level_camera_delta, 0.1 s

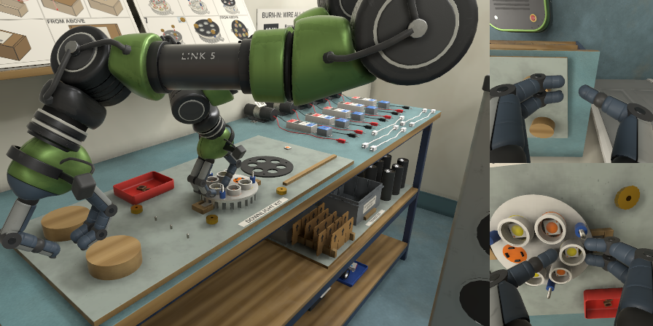R -62 385 775, 0 100 0, -64 0 -76, 33, tips 0 -26 129, 12 24 130, -12 24 130. L -227 291 414, 0 100 0, -71 0 -71, 18, tips 0 18 130, 12 -17 130, -12 -17 131. Base. Camera 425, 0 38 93, 100 0 0

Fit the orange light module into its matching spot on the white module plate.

R500500500500500500505t500498500i500503500m500503500 L500500500500500500499t500500499i500500500m500500500 B500500500
